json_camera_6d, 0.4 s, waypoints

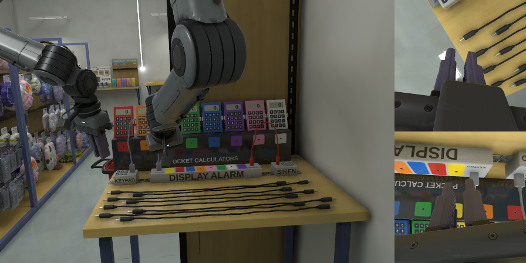R -95 79 997, -3 57 82, -95 24 -20, 16. L -271 59 933, 14 88 44, 79 17 -58, 16. Base. Camera 1185, -4 -98 -22
{"right": {"position": [-0.095, 0.079, 0.997], "rotation": [0.311, 0.787, -0.533, -0.950, 0.240, -0.199], "gripper": 0.016}, "left": {"position": [-0.271, 0.059, 0.933], "rotation": [0.591, -0.436, 0.678, 0.794, 0.166, -0.585], "gripper": 0.016}, "base": [0.000, 0.000, 0.000]}

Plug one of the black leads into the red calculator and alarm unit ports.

{"right": {"position": [-0.011, 0.067, 0.981], "rotation": [0.626, 0.491, -0.606, -0.779, 0.437, -0.451], "gripper": 0.016}, "left": {"position": [-0.245, 0.078, 0.942], "rotation": [0.825, -0.164, 0.541, 0.558, 0.080, -0.826], "gripper": 0.016}, "base": [0.000, 0.000, 0.000]}
